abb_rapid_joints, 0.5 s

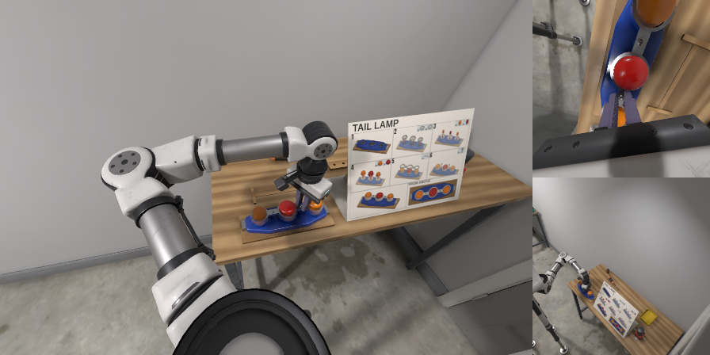R joints -37 97 80 128 79 94 145, 569 -173 76, 1 2 -100, 84 55 2, 12. Torso joints 541. Base. Camera 250 -13 535, 69 -11 -71, -16 -99 0
MoveAbsJ [-36.6,97.3,80.4,127.9,78.8,93.9,144.6], vmax, fine, tool0;
g_MoveTo 12.4;
Set_torso [541.1];
Set_base [0.0,0.0,0.0];

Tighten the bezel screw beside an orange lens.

MoveAbsJ [-37.0,100.4,74.0,126.8,72.5,97.1,144.4], vmax, fine, tool0;
g_MoveTo 52.4;
Set_base [0.0,-0.1,0.0];
